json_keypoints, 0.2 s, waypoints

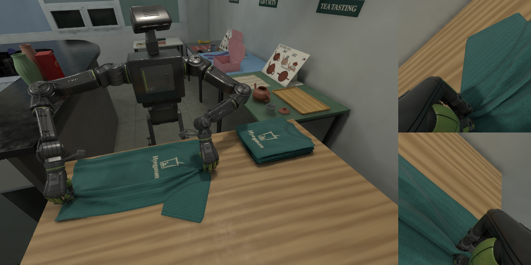R 519 -449 815, 1 0 -100, 100 -1 1, 0, tips 15 30 123, 20 45 124, 3 45 124, -13 47 122, -28 49 109. L 522 140 817, 1 1 -100, -100 0 -1, 1, tips 15 -36 125, 22 -52 126, 5 -52 126, -13 -49 122, -28 -49 109. Base. Camera 1055 -17 1488, -76 18 -63, 26 97 -3
{"right": {"points": [518.3, -448.7, 934.9, 509.0, -448.6, 814.9, 529.0, -448.8, 815.0], "thumb": [15.3, 30.0, 123.4], "index": [20.5, 45.1, 123.8], "middle": [2.9, 44.7, 124.2], "ring": [-12.7, 47.2, 122.0], "little": [-27.6, 49.0, 109.3]}, "left": {"points": [521.0, 139.6, 936.8, 511.1, 140.4, 816.8, 532.2, 140.3, 816.9], "thumb": [15.0, -35.5, 125.2], "index": [22.4, -51.7, 126.1], "middle": [4.7, -51.6, 126.1], "ring": [-12.8, -48.6, 122.2], "little": [-28.0, -49.0, 109.3]}, "base": [0.0, 0.0, 0.000]}

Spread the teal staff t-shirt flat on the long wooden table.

{"right": {"points": [517.5, -449.2, 932.6, 507.9, -449.1, 812.6, 527.9, -449.3, 812.7], "thumb": [19.3, 62.4, 110.2], "index": [18.7, 28.9, 115.7], "middle": [5.5, 37.4, 120.1], "ring": [-12.7, 48.0, 122.0], "little": [-27.1, 49.3, 109.2]}, "left": {"points": [520.1, 139.9, 933.9, 510.1, 140.8, 813.9, 530.1, 140.8, 813.9], "thumb": [19.6, -73.7, 106.3], "index": [18.5, -30.9, 116.1], "middle": [5.0, -40.4, 120.4], "ring": [-13.0, -47.4, 121.8], "little": [-27.9, -48.9, 109.3]}, "base": [0.1, 0.0, 0.000]}
